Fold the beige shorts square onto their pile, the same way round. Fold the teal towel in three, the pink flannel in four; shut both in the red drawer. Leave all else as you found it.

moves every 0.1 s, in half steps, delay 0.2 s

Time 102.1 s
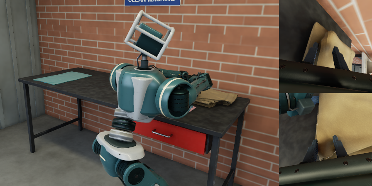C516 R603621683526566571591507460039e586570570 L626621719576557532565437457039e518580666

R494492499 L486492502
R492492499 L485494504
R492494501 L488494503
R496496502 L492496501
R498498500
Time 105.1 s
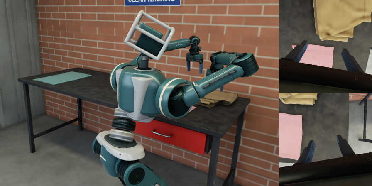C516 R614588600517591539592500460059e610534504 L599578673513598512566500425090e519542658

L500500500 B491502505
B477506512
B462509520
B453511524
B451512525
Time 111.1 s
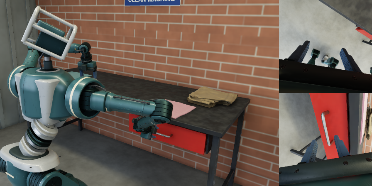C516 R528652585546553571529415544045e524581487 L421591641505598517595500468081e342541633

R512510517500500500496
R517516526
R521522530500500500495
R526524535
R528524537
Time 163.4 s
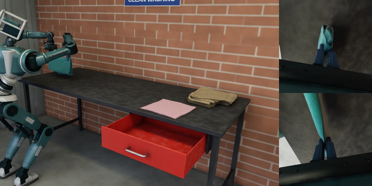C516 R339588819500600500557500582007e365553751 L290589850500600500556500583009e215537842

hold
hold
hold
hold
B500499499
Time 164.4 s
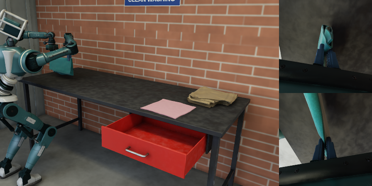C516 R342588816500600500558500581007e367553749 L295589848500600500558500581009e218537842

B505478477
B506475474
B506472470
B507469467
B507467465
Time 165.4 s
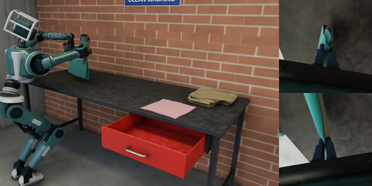C516 R387588779500600500575500566007e395553710 L348590821500600500575500566009e269537833

B508461459
B508463461
B508464461
B508464462
B508465464
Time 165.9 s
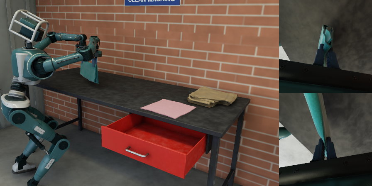C516 R413588748500600501584500554007e409553678 L380589796500600500584500554009e304537819

B507468466
B507470468
B506473471
B506475474
B505479477
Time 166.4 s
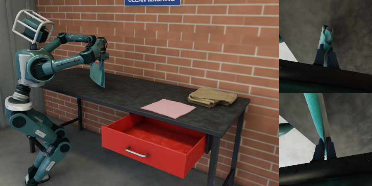C516 R430588719500600500591500542007e418553649 L404589770500600500591500542009e333537803

B504482481
B503485485
B503489489
B502493492
hold
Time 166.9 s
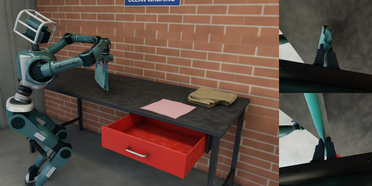C516 R438588701500600501594500535007e421553631 L417589754500600500593500536009e349537792

B503497496
B508494489
B516488480
B523482471
B530477462
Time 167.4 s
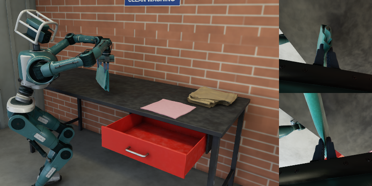C516 R441588697501600500594499533007e423553626 L421589751500600500594500533009e355537789

B535472454
B540468448
B543466444
B546463440
B547461438
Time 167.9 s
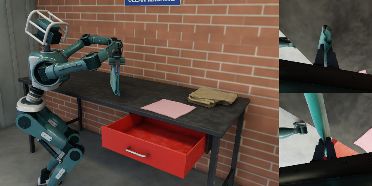C516 R462588670500600500598500518007e433553603 L450589727500600500598500519008e391537774

B546462438
L498498500500502500500 B546463439
B544464442
B541467446
B537470451
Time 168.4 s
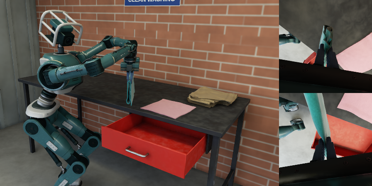C516 R488588619500600500600500493007e442553566 L491589677500600500600500492008e441537742

B532475458
B526480466
B520485474
B513490483
hold
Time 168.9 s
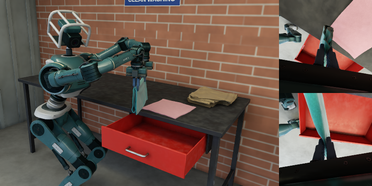C516 R497588584500600500597500477007e443553537 L509589641500600500597500476008e473537710

hold
hold
hold
hold
hold
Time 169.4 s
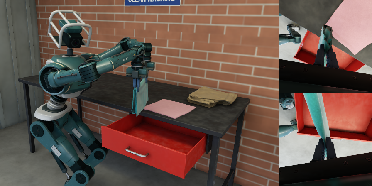C516 R498588580500600500597500475007e443553532 L511589637500600500597500474008e478537705

hold
hold
hold
hold
hold
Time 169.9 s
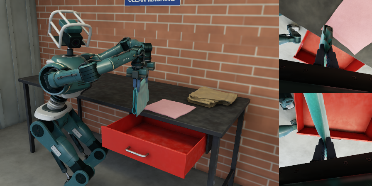C516 R498588580500600500597500475007e443553532 L511589636500600500597500474008e478537705

hold
hold
hold
hold
hold
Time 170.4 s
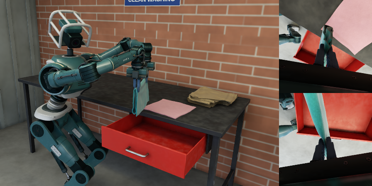C516 R498588580500600500597500475007e443553532 L511589636500600500597500474008e478537705

hold
hold
hold
hold
hold
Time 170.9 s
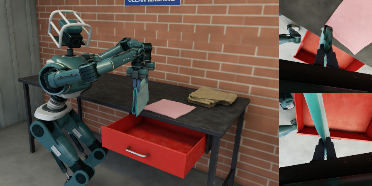C516 R498588580500600500597500475007e443553532 L511589636500600500597500474008e478537705

hold
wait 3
R508502497500494498500 L496500500500494498500
R519502494498486496500 L490502499498486496500
R525502493498482496500 L486502498498482496500
R527504493499480494500 L486502498499480494500
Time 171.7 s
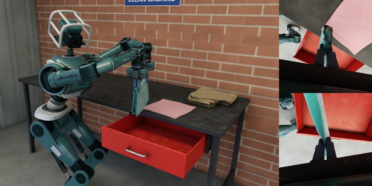C516 R498588580501600500597499476007e443553532 L511589636500600500597500476008e478536705

R529504493501476494500 L484504496501476494500
R533504494501474494500 L480504496501474494500
R537504494499472492500 L481504494499472492500
R539504496499470490500 L481504492499470492500
R538504498501470492500 L479504490501470492500
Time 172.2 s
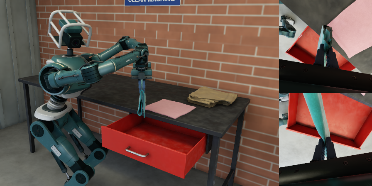C516 R506589578506600501600494497007e445554534 L506590635506600500600494497008e476534706

R538506498501470492500 L477504487503468492500
R540506500501468490500 L477504485503466492500e488476479
R542506503503466490500 L478504483501466492500e487474472
R542504505503466490500 L480502480503466492500
R540504506503466492500 L480504480503466492500
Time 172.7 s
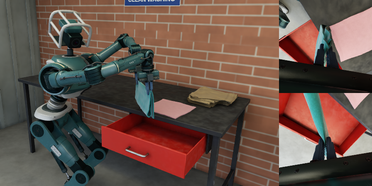C516 R517591577513599503596487526007e448556538 L500592632513599504596486526008e473529703

R537506508503468492500 L480504478503468492500
R535506510505468492500 L483506476505468494500
R535508510505468490500 L485506476505468494500
R533512512505470492500 L486510476505470492500
R529516513505472492500 L488516477505472492500
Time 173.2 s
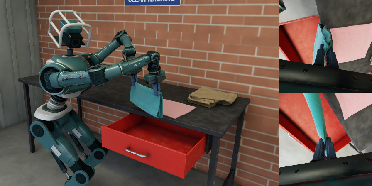C516 R528592579517598512582479553007e452559543 L495593627518598512582479553008e471524693

R527522513505474492500 L489522475507472495500
R523528511507476493500 L491528475507474495500
R521532512507478495500e507514513 L492532479507478495500
R517536512505480494500 L494536481505480494500
R515540512505482494500 L496540483505484494500
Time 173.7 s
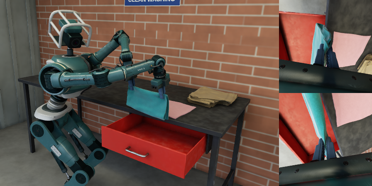C516 R535596582519596521566472570007e455563549 L492597620519596521565472570008e469524679

R510542505504490496500 L497542490504490496500
R504542502504498496500 L498542498
R504542504 L503544506502500498500
R505546507502500498500 L505546509502500498500e504512486
R507548511502498498500 L507546511502500498500e504514486
